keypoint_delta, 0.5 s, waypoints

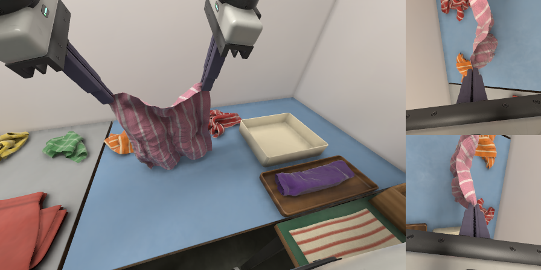R 9 144 346, -23 91 35, -19 -40 90, 2. L -210 148 291, 3 91 41, 28 39 -88, 2. Base. Head -15 42. Camera 439, 0 67 74, 100 0 0

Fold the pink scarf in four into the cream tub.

R500488494499497510501500502 L500487495496496509500499501 B500500500 E500500
